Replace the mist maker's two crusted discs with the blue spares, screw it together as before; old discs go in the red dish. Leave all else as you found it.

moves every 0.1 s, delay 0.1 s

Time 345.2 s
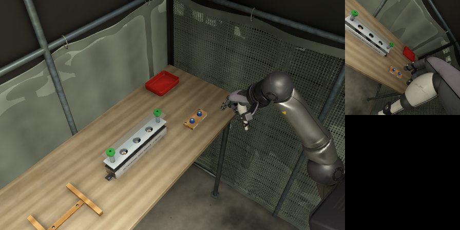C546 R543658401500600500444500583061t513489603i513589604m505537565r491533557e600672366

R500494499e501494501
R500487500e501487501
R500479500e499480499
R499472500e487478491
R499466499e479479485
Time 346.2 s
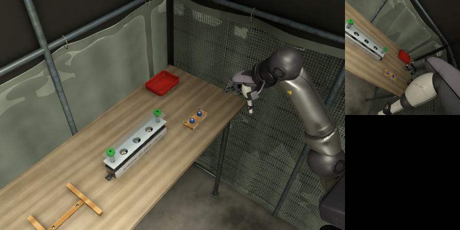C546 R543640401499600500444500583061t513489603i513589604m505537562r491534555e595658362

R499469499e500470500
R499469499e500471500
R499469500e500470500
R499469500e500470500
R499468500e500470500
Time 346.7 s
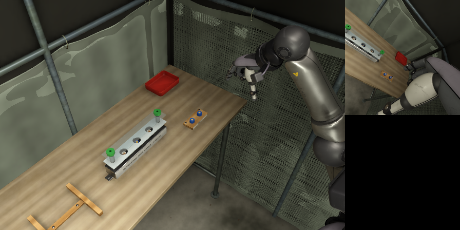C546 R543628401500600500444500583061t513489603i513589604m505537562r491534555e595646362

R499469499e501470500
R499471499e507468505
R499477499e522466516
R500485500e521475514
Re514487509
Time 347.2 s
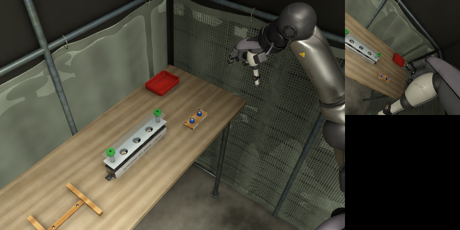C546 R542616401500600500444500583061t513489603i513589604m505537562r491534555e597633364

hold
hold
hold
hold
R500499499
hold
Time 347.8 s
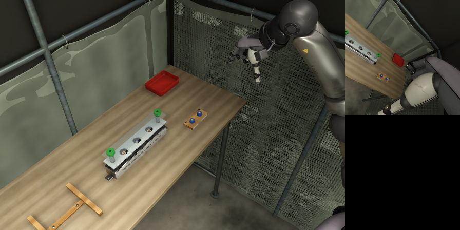C546 R543615401500600500444500583061t513489603i513589604m505537562r491534555e601629366

B505502503
B513507509
B524513515
B534519521
B542524526
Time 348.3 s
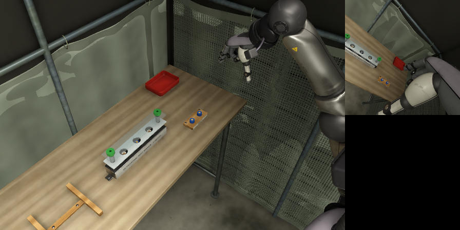C546 R534615402499600500442500581061t513489603i513589604m505537562r491534555e594629369

B548528531
B553531534
B556532536
B557533537
B556532537
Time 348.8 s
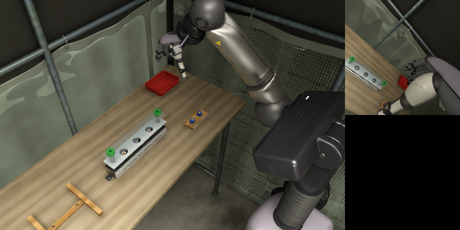C546 R492615406500600500432500573061t513489603i513589604m505537562r491534555e559629379

B553531535
B549528532
B543524527
B535519522
B526514517
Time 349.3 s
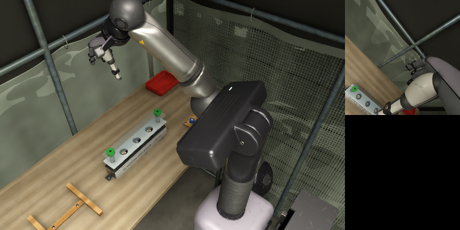C546 R452616405500600500424500565061t513489603i513589604m505537562r491534555e521629386

B516509511
hold
hold
hold
hold
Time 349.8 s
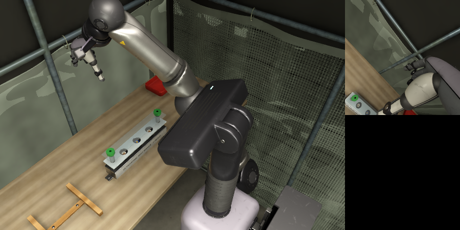C546 R445615403500600500422500563061t513489603i513589604m505537562r491534555e511629387

hold
hold
hold
hold
hold
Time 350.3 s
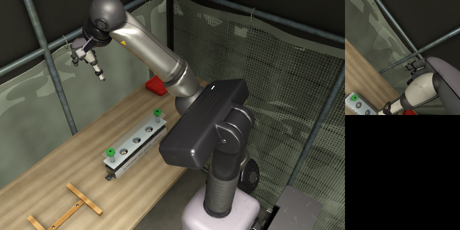C546 R445615404500600500422500563061t513489603i513589604m505537562r491534555e511629387

R499500499
R496500499501501501500
R493500499502502503500
R488500499503503505500
R484500498503504507500
R480501498504505509500
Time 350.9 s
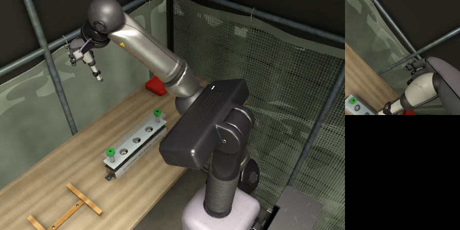C546 R443616404498600502423497564061t513489603i513589604m505537562r491534555e511629387

R475502496505506511500
R471503495505505513500
R467503493505505516500
R463503491505504519500
R460503489504502522500
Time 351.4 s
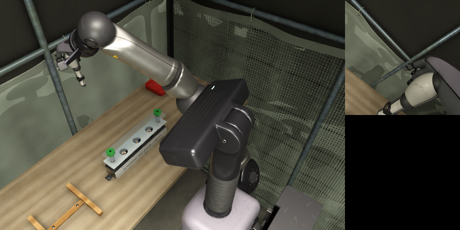C546 R432616403482598509430481569061t513489603i513589604m505537562r491534555e511629389

R458501488501500525500
R458499487498497527500
R460495487495494530500
R463491487492491532500
R467485488488488533500
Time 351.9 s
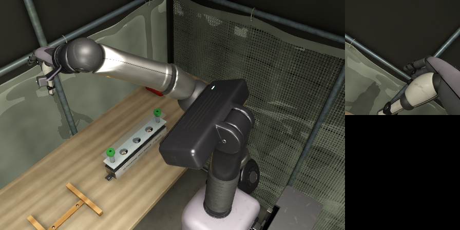C546 R414616399450586510441458569061t513489603i513589604m505537562r491534555e512630393

R472480488485485534500e507504520
R478475488482482534500e508504520
R486472488479479533500e510505522
R494470488477475532500e510507524
R503471487476471530500e510509526
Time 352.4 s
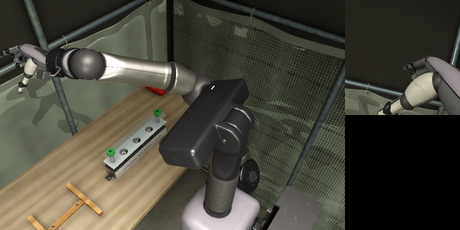C546 R402607393417552481451446568061t513489603i513589604m505537562r491534555e515632401

R511473486475467528500e510510526
R520476484475463525500e510511526
R529481483476460521500e510512525
R535489481477456516500e509512523
R538500479480452508500e506512519
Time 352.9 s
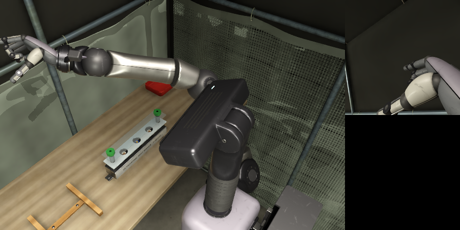C546 R406595386426505433441447562061t513489603i513589604m505537562r491534555e520636412

R535515476484451498500e501511514
R527532473490453487500e496509508
R517547471497458476500e491506501
R506560470503464466500e486504495
R498570472508471458500e482502491
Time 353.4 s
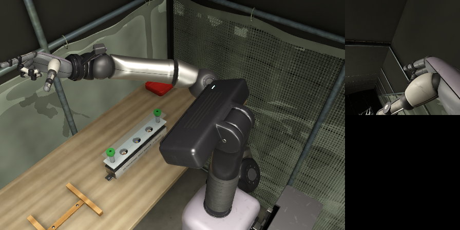C546 R421601376480487403411461524061t513489603i513589604m505537562r491534555e520640417

R492578475512479451500e480501488
R489584481515487447500e479501485
R489588488518495444500e479501484
R490589497521502442500e479502483
R493588506523509442500e480502483
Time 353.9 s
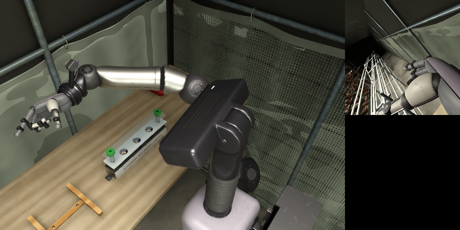C546 R419634367507504400404526494061t513489603i513589604m505537562r491534555e513641413

R497585515525516444500e481502483
R501580523526522447500e483502483
R505573530528526450500e484503483
R509564536529530454500e485503484
R513556540530533458500e486503485
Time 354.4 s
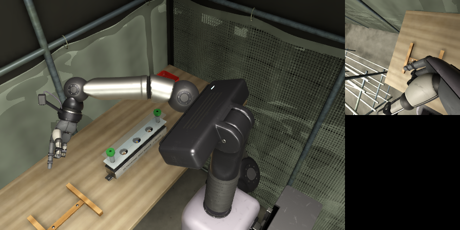C546 R418669373501533406453584529061t513489603i513589604m505537562r491534555e505642406

R517546542530535462500e488503487
R520537543530536466500e489503488
R523528542530535469500e490503489
R524520540530534473500e491503490
R525513538530533476500e492503491
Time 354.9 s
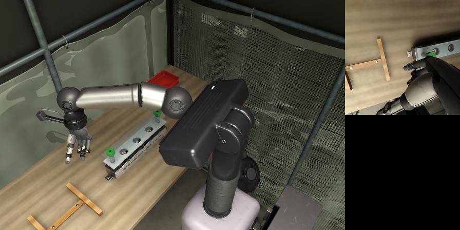C546 R424690391489571430524570567061t513489603i513589604m505537562r491534555e500643401

R525507535529531480500e494502493
R525502531527529483500e495502494
R524498527525526485500e496502494
R522496523523523488500e496502495
R519494520521520490500e497502496
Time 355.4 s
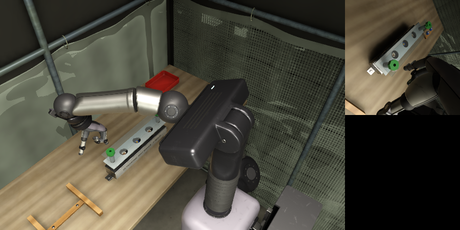C546 R435694407491594468569529566061t513489603i513589604m505537562r491534555e497644398

R516493516519517492500e497501497
R513493512516514493500e497501497
R510494509513511495500e498501498
R508496506509508497500
R505497503505505498500
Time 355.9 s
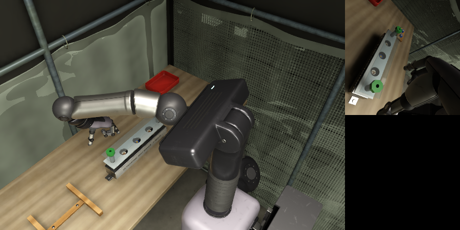C546 R441692415498600495586504551061t513489603i513589604m505537562r491534555e496644397

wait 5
R501499499
hold
hold
hold
R501509498501500500500t500505501i500495501
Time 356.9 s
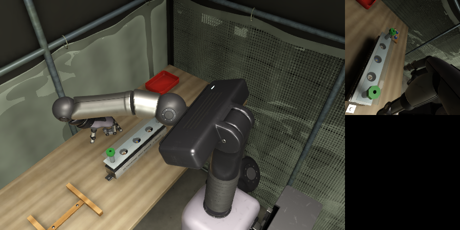C546 R443691416500600499588500548061t513489603i513589604m505537562r491534555e496644397

R500520498t500512501i500489501e498499494
R500536498t500512501i500487501e495501490
R500545499t500513500i500487500e493504491
R501545499t500512500i500488500e493507497
R501538500t500507500i500493500
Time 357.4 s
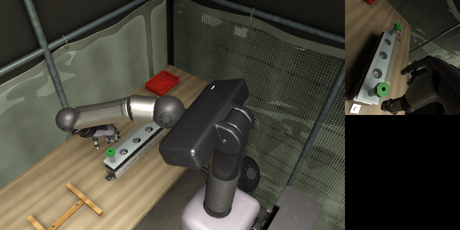C546 R443703416500600500588500548038t513504605i513573605m505537562r491534555e495645395

R501527500t501525496i502476496m500500498r500500498
R501518500t500503500i500496500m501500500r500499500
R500510499t502521495i502480495m500500498r500500499
Rt500492501i499510501m500500501r500500501
R500501499t499491501
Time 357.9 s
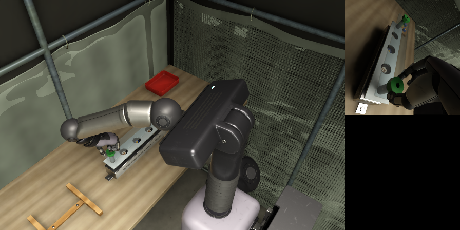C546 R443713416500600500588500548015t513520603i514557604m505537561r491534555e493647395

Rt499489501i498512501
Rt500495500i499505500
Rt500501500i499500500
Rt500512500i500491500
R501499499500499500500t500514500i500488500
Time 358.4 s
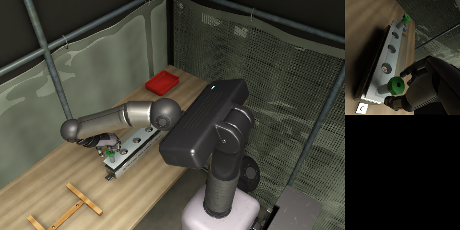C546 R443713416500600500588500548029t513511604i512568605m505537562r491534555e493647395

R501499499500497500500t500512500i500488500
R500499499500493500500t500506500i501488500
R501499500500489500500t500506498i501495499
R501500500500483500500t501519494i503483494m500500498r500500498
R501500500500477500500t503531487i505473487m500500497
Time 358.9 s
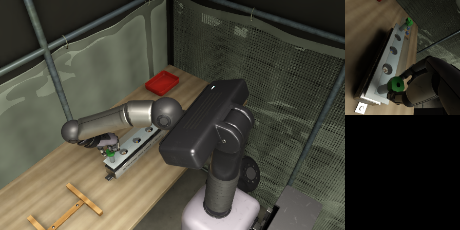C546 R443713416500600500584500555015t513519605i512557606m505537562r491534555e494646395

R500499500500470500500t503533486i505471486r500500498e515484501
R500499500500463500500t503534485i506469485m500500497r500500498
R500499500500456500500i505469486m500500497r500500498
R500499500500448500500r500500498e530477509
R500499500500440500500m500500497r500500498
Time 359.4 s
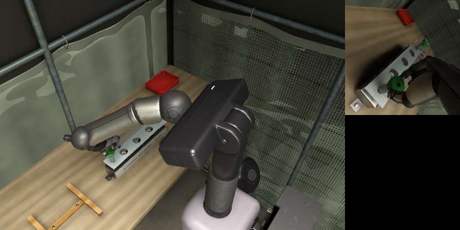C546 R443713416500600500548500588013t513521604i512557605m505537557r491534552e500640394

R501499500500435500500e543480522
R501499500500432500500m500500498r500500498
R500499499500431500500m500500498r500501498e548492536
R500499499500431500500
R500499499500431500500e547511550
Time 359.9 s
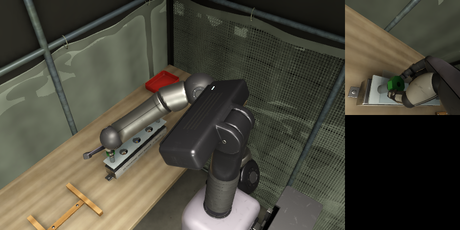C546 R443713416501600500459500591013t513522604i513557605m505537554r491535549e516632403

R500499499500431500500i506468485m500501499r500501498
R500499498500432500500e540535557
R500499498500436501500e533548558
R501499499500439501500t502532486
R501499499500441501500
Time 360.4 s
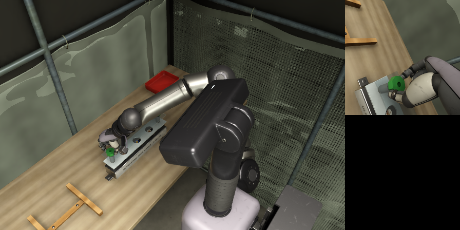C546 R443713416501600500402501519013t513522604i512558605m505538553r491536547e534642424

R501499499500441500500
R501499499500455501500
R501499499500472501500
hold
hold
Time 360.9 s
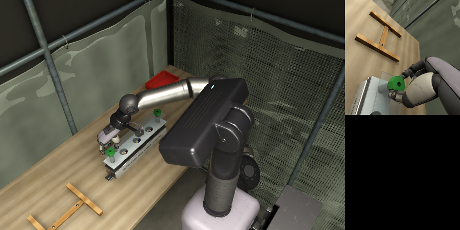C546 R443713416500600500410500457013t512522604i512558605m505538553r491536547e536660437

hold
hold
R501499498500501500500t502520493i504479493
R501499498500506500500t500504499i500496499
R500499498501521499500t500499500i500501500
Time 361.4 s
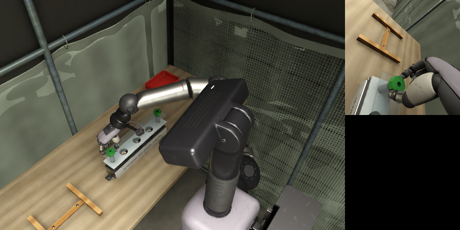C546 R443713416499600500410499456014t512522604i513558605m505538553r491536547e536661437

R500499498501539499500t500498500i499502500
R500499498501551500500t501497500i500503500
R500499499500557501500t501493500i500505500m500500501r500499501e491439453
R501499499500560501500t501490500i500509500m500499505r500499504
R500498500500564501500t501492500i501507500m500498506e472450438
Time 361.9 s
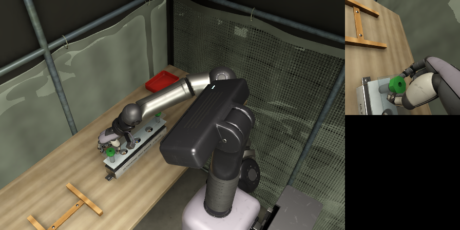C546 R443713415501600501401501512022t512516604i512564606m505538553r491535547e535646428

R500498500500567501500t500497500i500502500m500499506r500499505
R499498500501569502500m500500505r500499505e459475442
R499499500501570502500t500501500i500498500
R499499500501570501500t500501500
R500500499500569501500r500500501e454508462
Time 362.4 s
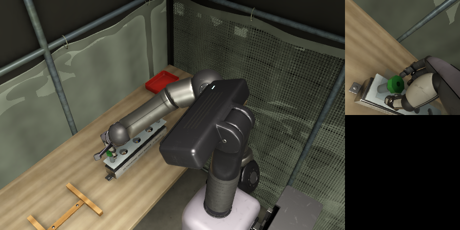C546 R443713416500600500453500588028t512511604i512567606m505536562r491534554e521630404

R500500498500568501500
R500500498500568501500e456522478
R500500498500568500500
R500500498500568500500e460532493
R501500498500568499500
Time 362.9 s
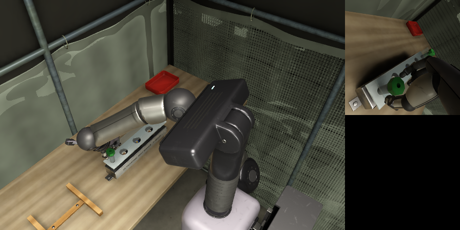C546 R443713416499600500547500588028t512512604i513567606m505537562r491534555e503636392

R501499498500558499500
R501499498500538499500
hold
hold
hold
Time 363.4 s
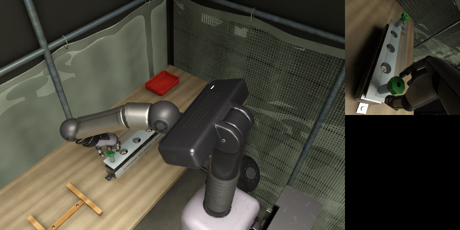C546 R443713416500600500590500544028t512512604i513567606m505537562r491534555e492647392

hold
R500499500500498501500t500503500i500496500
R500499500500494501500t500512500i500488500
R500499500501476501500i500488500e510487499
R500499500501456500500t500511500i501486500
R500499499501441500500t500500499i500497499e529470499
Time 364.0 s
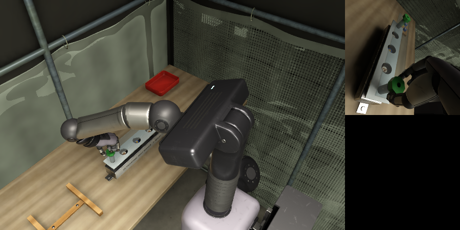C546 R443713416500600500586500551016t513519605i512559606m505537562r491534555e493646392

R501499499500434499500t500506498i501491497m500500499r500500499
R500500499500432499500t501514496i503485495m500500497r500500497
R500499499500431499500t501518495i503483494e543474516
R500498498500431500500m500500497
R500498498500431500500t500518496i502483495m500500497r500500498e547486533
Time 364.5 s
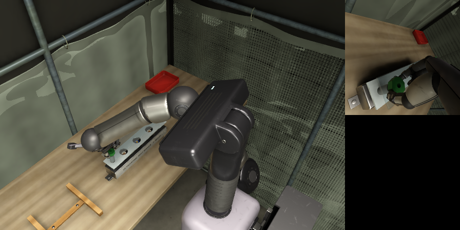C546 R443713416500600500514500599015t513519604i513556605m505537560r491534553e507634393

R501498498500431500500r500500498
R501499498500431500500m500500497r500500498e546504548
R501499498500432500500
R501499498500432500500i503481494m500500498r500501498e542530563
R501499499500435501500t500515496m500500498e537545567
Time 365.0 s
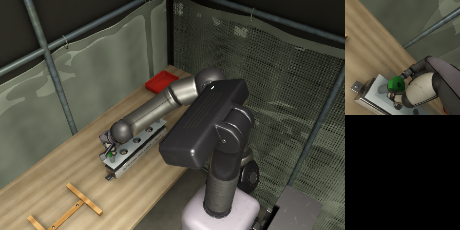C546 R442713416501600500425500567014t513521604i512558606m505537556r491534550e526632409

R501499500500439501500
R501499500500441501500m500501498r500501498
R501499500500442500500
R501499500500440500500
R501499500500437500500e483553523
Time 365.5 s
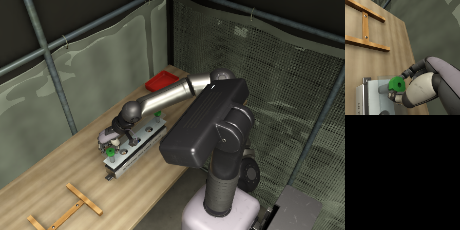C546 R443713416500600501401501485015t512521604i512558606m505538553r491535547e536652433

R501499500500433500500
R501499500499431500500
R501499499499430500500
R501499499499430500500
R501499499500430500500e441516477
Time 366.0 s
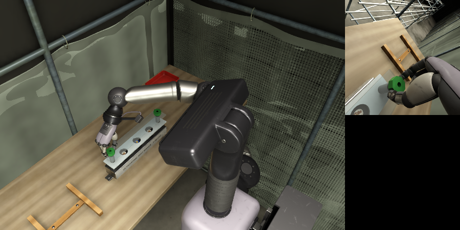C546 R443713416501600501452501412015t513521604i512558606m505538553r491536547e525669438

R500499499500430500500
R501499499500439500500
R501499499500459499500
hold
hold
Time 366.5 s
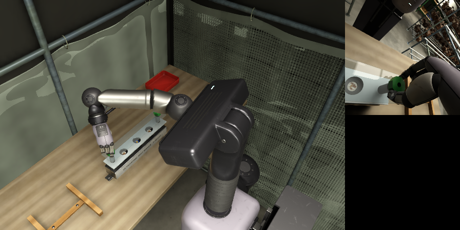C546 R443713416500600500538500408015t513521604i512558606m505538553r491536547e504673428

R501499499500498500500
Rt499516496r500501500
hold
Rt500514496i503483495
R500499499501501500500t500506499i501493499
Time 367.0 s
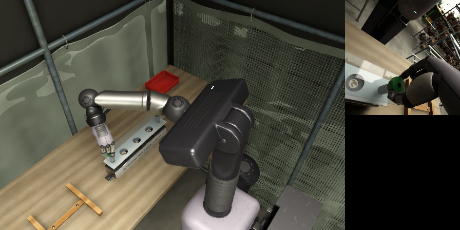C546 R443713416500600500544500410015t512520604i512557606m505538553r491536547e502673427

R500498499501503500500t501500500i500501500r500499500
R500498500501519500500t501498500i500502500
R500499500500540501500t501497500i500503500
R501499499500557501500t501496500i500503500
R501499499499565501500t500493500i500508499m500499504r500499503e557491529
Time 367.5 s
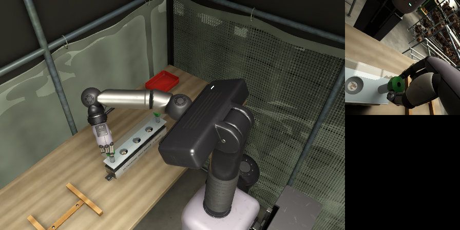C546 R442713416500600501528501404019t513518605i512560606m505538553r491536547e506672429

R501498498499568501500i501508499m500500505r500499504
R500498498499569501500i501505499m500500506r500499505e557487518
R500498498499569501500t500499500i500501500m500500505r500499505
R500499498499569501500i500498500m500499504r500499504
R500498497499566502500m500499503r500500503
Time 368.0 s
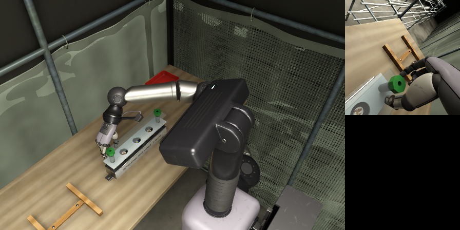C546 R443713416501600502438502422029t512512605i513568605m505537559r491534552e528667438

R500498496499563502500
R500498497499561502500
R500499498499560502500
R500499499499561502500
R500498500499564502500e472443428
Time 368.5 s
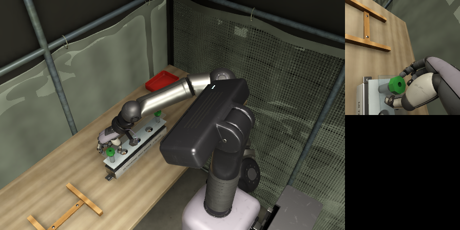C546 R443713415501600501400501500027t513512605i513567605m505536562r491534555e535646428

R500498501500567502500
R499498501500569502500
R499499501501570501500e457487442
R499499500501570501500
R499499499500569501500
